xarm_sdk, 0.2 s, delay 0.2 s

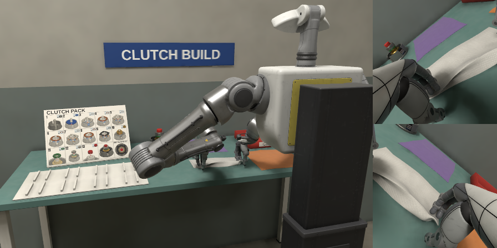R 423 50 25, -1 0 -100, 100 2 -1, 38, tips 14 24 134, 26 78 135, 7 78 135, -11 44 71. L 424 258 25, 0 0 -100, -100 1 0, 36, tips 14 -25 134, 25 -77 135, 7 -77 135, -11 -43 72. Base. Camera -825 635 564, 94 -23 -25, -24 -97 0
right.set_servo_cartesian([423.1, 49.7, 25.0, -179.7, 0.3, 91.0])
right.set_gripper_position(315)
right.move_thumb(14.2, 23.5, 133.8)
right.move_index(25.6, 78.2, 135.1)
right.move_middle(6.9, 78.2, 135.0)
right.move_ring(-11.1, 43.5, 71.0)
left.set_servo_cartesian([424.2, 257.9, 25.0, 180.0, -0.3, -90.7])
left.set_gripper_position(297)
left.move_thumb(14.3, -24.6, 134.2)
left.move_index(25.5, -76.8, 135.2)
left.move_middle(6.7, -77.2, 135.4)
left.move_ring(-10.9, -43.4, 71.7)
base.move(0.0, 0.0, 0.0)

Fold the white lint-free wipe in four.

right.set_servo_cartesian([427.2, 50.8, 37.7, -179.9, 0.2, 100.2])
right.set_gripper_position(370)
right.move_thumb(13.7, 20.6, 133.8)
right.move_index(25.6, 80.8, 135.1)
right.move_middle(6.9, 80.8, 134.9)
right.move_ring(-11.1, 43.0, 71.0)
left.set_servo_cartesian([436.7, 258.6, 39.3, 179.9, -0.3, -99.6])
left.set_gripper_position(376)
left.move_thumb(13.6, -20.0, 134.2)
left.move_index(25.5, -81.8, 135.2)
left.move_middle(6.7, -82.1, 135.4)
left.move_ring(-11.0, -43.4, 71.2)
